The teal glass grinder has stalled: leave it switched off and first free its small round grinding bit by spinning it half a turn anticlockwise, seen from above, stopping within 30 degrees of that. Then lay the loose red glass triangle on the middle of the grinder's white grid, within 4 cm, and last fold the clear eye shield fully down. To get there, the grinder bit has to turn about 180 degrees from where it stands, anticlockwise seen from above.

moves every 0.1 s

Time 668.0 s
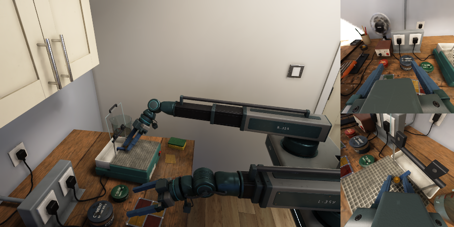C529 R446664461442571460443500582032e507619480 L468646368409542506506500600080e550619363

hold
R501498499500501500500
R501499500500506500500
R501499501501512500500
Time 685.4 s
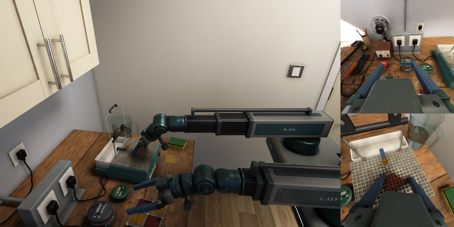C529 R462668462455582536561500579071e516616441 L468643368409542506506500600080e550616363

hold
R499498499 L501498500
R499493499e498493499 L501493500e500493500
R500485499e498485499 L501484500e500485500
R501477499e501480499 L501476500e500480500
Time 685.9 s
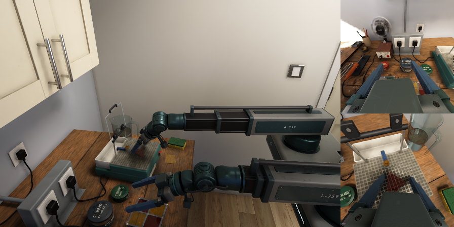C529 R461664462455582535561500579072e515614441 L468639368409542506506500600080e550614363

R501471500e502478498 L501471500e501478500
R501469500e504478498 L501469500e502478500
R502472500e502478499 L502472500e501478500
R502473500e501478500 L502474500e500478500
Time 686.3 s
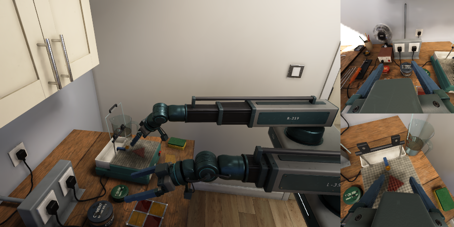C529 R462653462454581536561500579072e516603440 L468628368409541506506500600080e550603363

R501472500e501478500 L501473500e500478500
R501473500e501478500 L501474500e500478500
R501473500e500478500 L501474500e500478500
R501474500e500478500 L501475500e500478500
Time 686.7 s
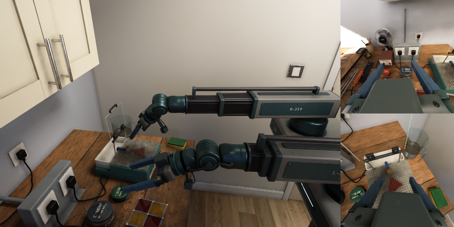C529 R461643462454581536561500579072e516593440 L468618368409541506506500600080e550593363

R501477500e498478501 L501478500e499478500
R502484500e498483502 L501485500e499483500
hold
R501499500
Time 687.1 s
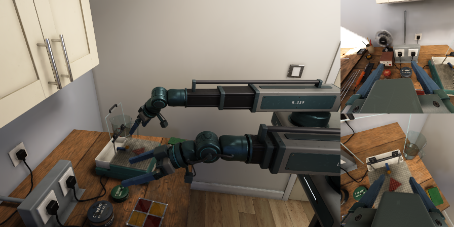C529 R462638462455582535561500579072e515586441 L468613368410542506506500600080e550586363

hold
hold
R500491500503499505488 L502498500
R498482500507497510473
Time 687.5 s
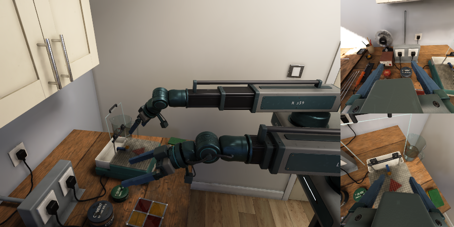C529 R461636462451579537560500580072e516587440 L468613368409542506506500600080e550587363

R497476499509495513500
R495473500510494514460
R492471500510493514500
R490469500509492515462
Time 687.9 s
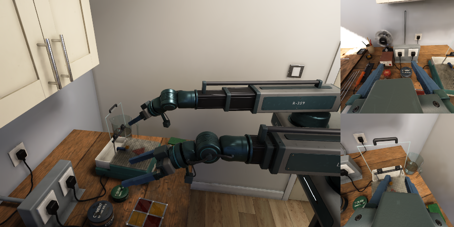C529 R458627462435563542554500584045e524587437 L468613368409542506506500600080e550587363

R489468500508491515500
R487467500508491515484
R484468500507490514500
R481468501506488514500
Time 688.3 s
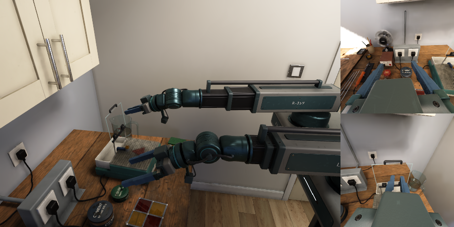C529 R451612462416541536539500592015e529587439 L468613368409542506506500600080e550587363

R474471504505487513500
R466475505503487511500
R457484508502491507500
R455495510501496502500
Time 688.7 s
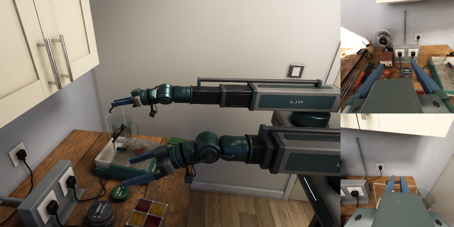C529 R435605464407528524525500597015e521587448 L468613368409542506506500600080e550587363

R470504508499498497500
R490510503498499495500
R501506500499500496500
hold
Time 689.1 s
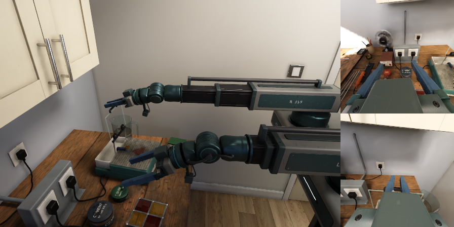C529 R429608466408533522524500597015e512587451 L468613368409542506506500600080e550587363

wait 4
R502498500
hold
hold
hold
R512499497
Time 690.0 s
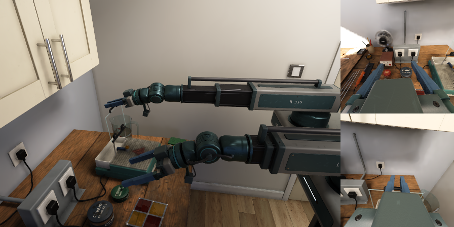C529 R429608466408533522524500597015e512587451 L468613368409542506506500600080e550587363

R524500494500500499500
R536502491500500498500
R542507489499500496500
R543516489498500492500
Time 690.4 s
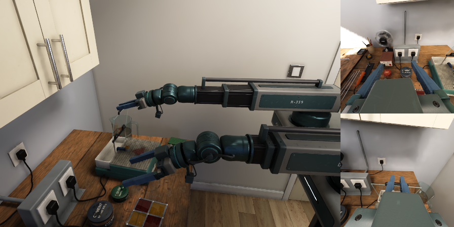C529 R446610462409537522524501597014e525587448 L469613368409542506506500600080e550587363

R541524490498500488500
R536530491497500485500
R532534492496500482500
R527534494495500481500
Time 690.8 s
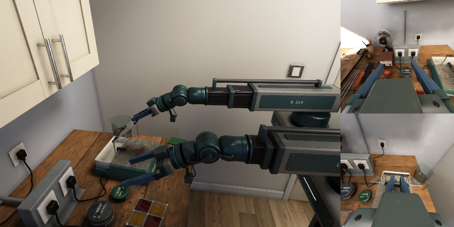C529 R459621458418554520524500597015e535587445 L468613368409542506506500600080e550587363

R522532495495500481500
R516530496495500481500
R512529497495500480500
R508526499495500481500
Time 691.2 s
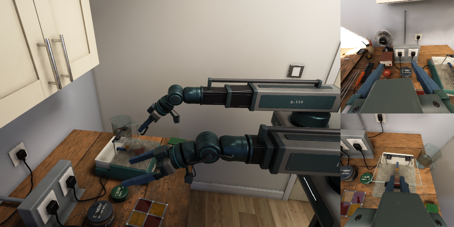C529 R467636456440578514523500597015e531587446 L468613368409542506506500600080e550587363

R505523499496500482500
R503517499496500485500
R502511500497500489500
R502506500498500493500
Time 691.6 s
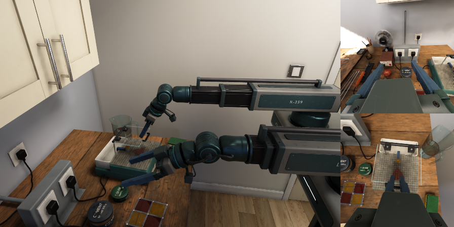C529 R467643456457590510524500597015e520587449 L468613368409542506506500600080e550587363

R502502500499500496500
R501500500500500498500
hold
hold
hold
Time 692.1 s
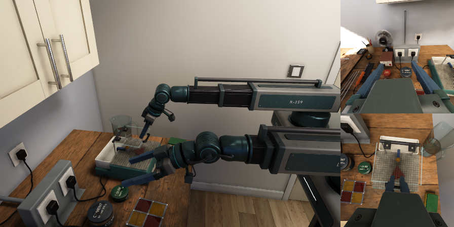C529 R467644456459591510524500597015e518587449 L468613368409542506506500600080e550587363

R503493499501500505500
R506488499502500510503
R513483498503500513500
R517479496504500515537
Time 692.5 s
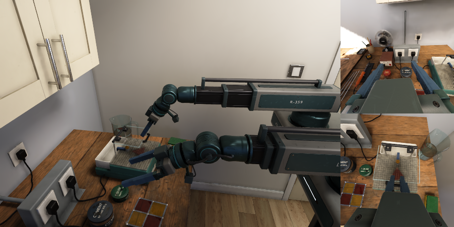C529 R470640456448585512524500597015e527587447 L468613368409542506506500600080e550587363

R524476494504500516500
R530475493504500516540
R530478493503500513540
R525482494503500510534
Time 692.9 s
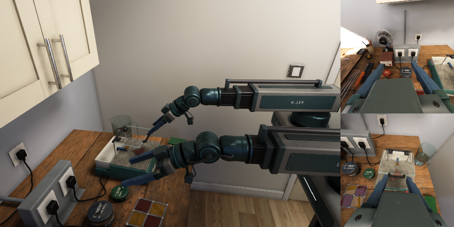C529 R481631453431570517523500597060e550587443 L468613368409542506506500600080e550587363

R514489497502500506500
hold
hold
hold
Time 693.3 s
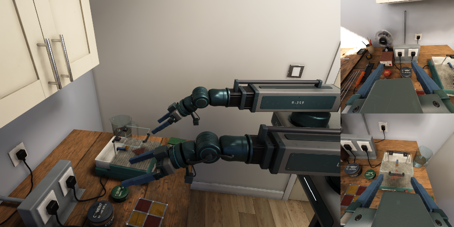C529 R484628452427566518523500597080e555587441 L468613368409542506506500600080e550587363

hold
hold
hold
hold
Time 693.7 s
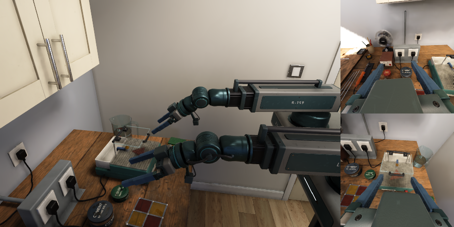C529 R484628452427566518523500597080e555587442 L468613368409542506506500600080e550587363

hold
hold
hold
hold
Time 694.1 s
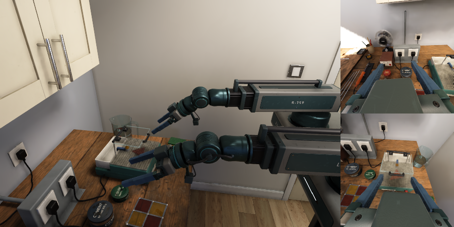C529 R484628452427566518523500597080e555587442 L468613368409542506506500600080e550587363

done
